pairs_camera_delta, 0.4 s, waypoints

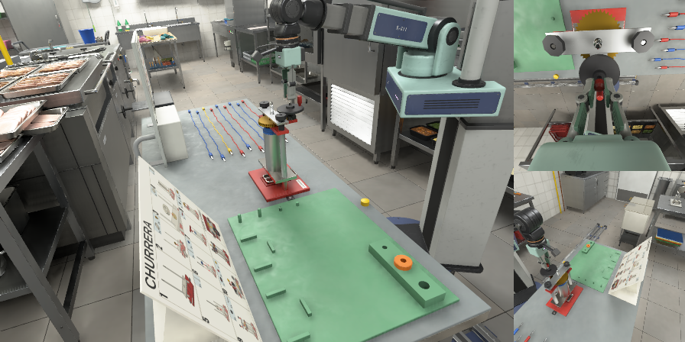R 98 -235 950, 9 87 49, -31 -44 84, 16. Base. Camera 568, -9 -87 -49

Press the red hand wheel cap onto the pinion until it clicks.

position x=+2 y=+11 z=+6 grip=-16
